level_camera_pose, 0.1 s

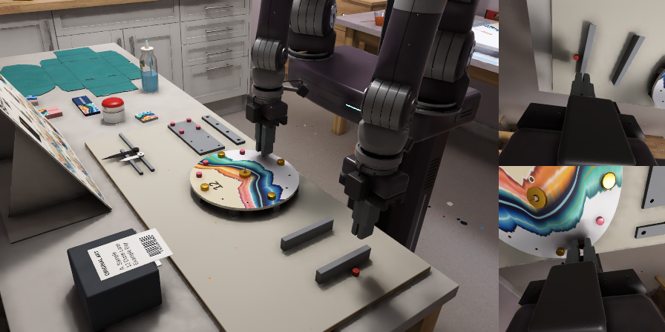R 49 499 918, 0 100 -1, -56 0 83, 11. L 203 468 584, -1 100 -1, -57 0 82, 3. Base. Camera 562, 1 51 86, 100 -3 0
R512625479500600499444500583011 L551617396499600499443500582003 B500500500

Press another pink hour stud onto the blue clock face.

R512626480500600499444500583007 L551617396499600499443500582006
